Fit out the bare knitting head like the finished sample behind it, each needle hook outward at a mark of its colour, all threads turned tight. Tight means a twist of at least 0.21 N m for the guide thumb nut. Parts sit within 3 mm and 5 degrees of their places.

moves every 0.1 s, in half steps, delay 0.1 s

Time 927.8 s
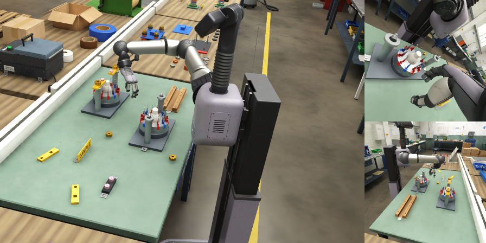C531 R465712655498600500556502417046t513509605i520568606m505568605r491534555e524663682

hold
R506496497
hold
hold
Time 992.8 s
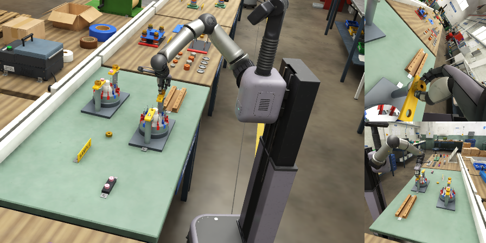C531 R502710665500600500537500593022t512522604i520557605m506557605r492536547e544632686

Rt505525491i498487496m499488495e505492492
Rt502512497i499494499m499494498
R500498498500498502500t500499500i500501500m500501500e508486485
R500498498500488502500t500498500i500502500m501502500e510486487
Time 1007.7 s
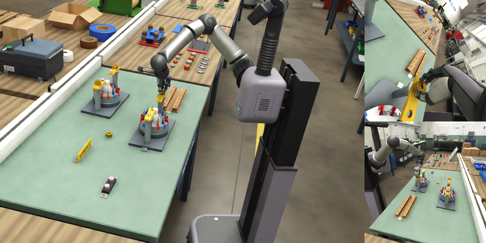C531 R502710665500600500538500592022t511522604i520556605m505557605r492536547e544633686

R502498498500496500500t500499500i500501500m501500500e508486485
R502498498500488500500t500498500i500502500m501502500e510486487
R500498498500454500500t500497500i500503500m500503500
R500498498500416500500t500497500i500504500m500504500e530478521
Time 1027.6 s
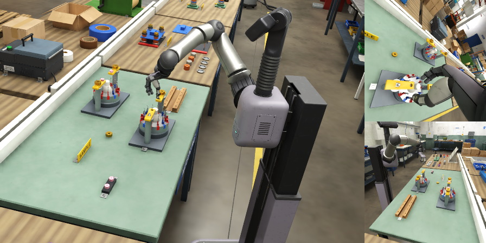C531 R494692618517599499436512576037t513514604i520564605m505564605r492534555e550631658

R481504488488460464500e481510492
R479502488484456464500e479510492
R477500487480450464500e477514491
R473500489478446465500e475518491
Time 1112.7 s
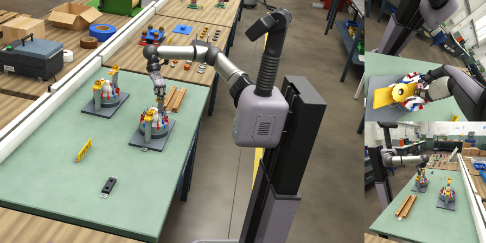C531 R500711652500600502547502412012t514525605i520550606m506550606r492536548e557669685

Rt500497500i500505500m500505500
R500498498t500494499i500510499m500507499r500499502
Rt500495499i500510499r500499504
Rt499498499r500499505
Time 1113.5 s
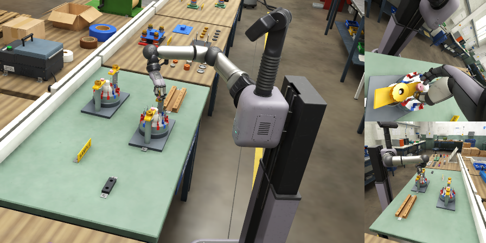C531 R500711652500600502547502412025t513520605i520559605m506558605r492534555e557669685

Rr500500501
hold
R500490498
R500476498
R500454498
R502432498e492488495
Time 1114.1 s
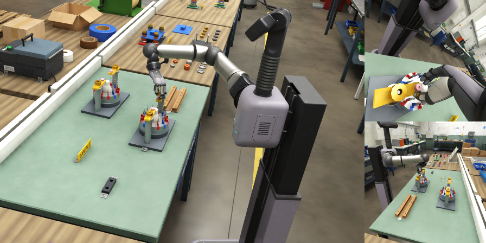C531 R499709653500600502547502412025t513521605i520558605m506558605r492534556e557669685

R502416498e491482493
R502408498e487478490
R502416498e489478491
R500436496
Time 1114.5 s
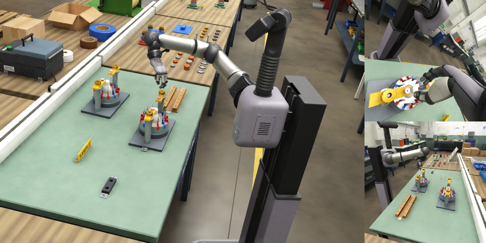C531 R499694653500600502547502412025t513521605i520558605m506558605r492534556e556666684

R500460498
R500480498
hold
hold
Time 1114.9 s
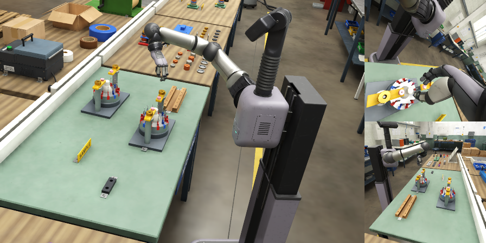C531 R499687653500600502547502412025t513521605i520558605m506558605r492534556e555663682

hold
hold
hold
hold
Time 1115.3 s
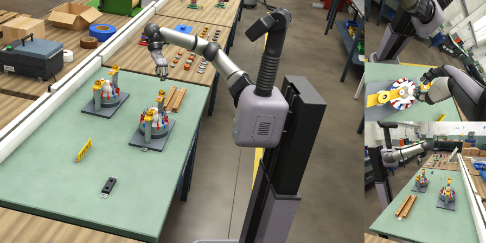C531 R499687653500600502547502412025t513521605i520558605m506558605r492534556e555663682

hold
hold
hold
hold
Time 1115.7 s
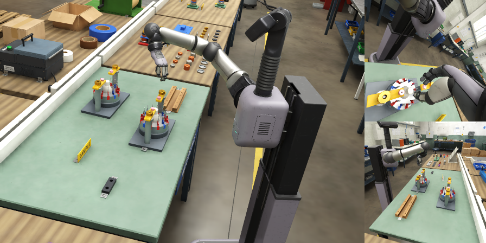C531 R499687653500600502547502412025t513521605i520558605m506558605r492534556e555663682

done
